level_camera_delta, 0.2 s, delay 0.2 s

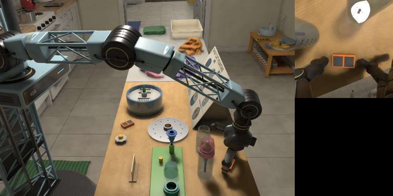R 289 779 796, -10 99 6, 53 0 85, 76, tips 0 -51 176, 30 122 159, 0 48 178, -30 123 158. Base. Camera 804, -2 51 86, 100 5 0

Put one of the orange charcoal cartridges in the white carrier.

R500501500500500500496t500504500i500503497m500497500r500502498 B500500500
